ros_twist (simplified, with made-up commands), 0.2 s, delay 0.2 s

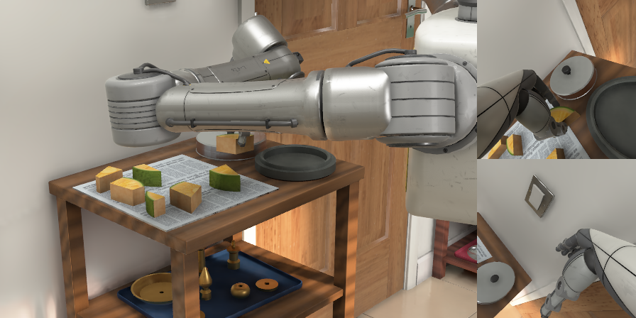R 584 -381 330, 0 0 -100, 100 0 0, 104, tips 9 -10 133, 25 112 135, 7 113 135, -11 113 131. L 523 -153 75, 1 1 -100, -82 57 0, 20, tips 14 -24 134, 16 -70 136, 7 -48 69, -11 -45 62. Camera -114 1210 546, 40 -86 -33, -91 -42 -1

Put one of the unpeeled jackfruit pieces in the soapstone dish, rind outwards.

right_twist: {linear: {x: 0.000, y: 0.000, z: 0.000}, angular: {x: 0.00, y: 0.00, z: 0.00}}
right_gripper: {position: 0.104}
right_thumb: {thumb_x: 0.000, thumb_y: 0.000, thumb_z: 0.000}
right_index: {index_x: 0.000, index_y: 0.000, index_z: 0.000}
right_middle: {middle_x: 0.000, middle_y: 0.000, middle_z: 0.000}
right_ring: {ring_x: 0.000, ring_y: 0.000, ring_z: 0.000}
left_twist: {linear: {x: -0.172, y: -0.123, z: -0.001}, angular: {x: 0.01, y: 0.00, z: -1.54}}
left_gripper: {position: 0.004}
left_thumb: {thumb_x: 0.000, thumb_y: 0.005, thumb_z: 0.000}
left_index: {index_x: 0.000, index_y: 0.000, index_z: 0.000}
left_middle: {middle_x: 0.000, middle_y: 0.000, middle_z: 0.000}
left_ring: {ring_x: 0.000, ring_y: 0.000, ring_z: 0.000}
